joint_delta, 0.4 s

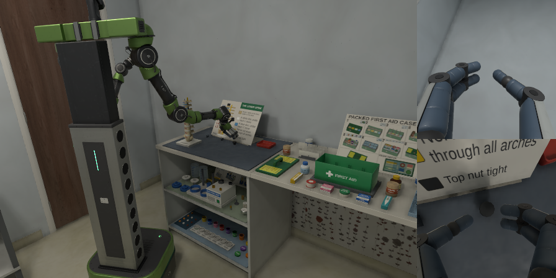R joints 45 20 67 36 -67 69, 539 -615 861, 24 -41 -88, -69 -71 14, 38, tips 0 -28 129, 12 27 131, -12 27 130. L joints -26 11 139 49 -30 47, 532 2 1528, 81 -6 58, -22 -95 21, 20, tips 0 19 145, 12 -18 146, -12 -18 147. Torso joints 725. Base. Camera -1355 -899 1507, 92 23 -32, 22 -97 -6

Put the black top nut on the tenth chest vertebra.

R507551358535570429501t500500500i500500500m500500500 L500499501500500500499t500500500i500500500m500501499 B500500500
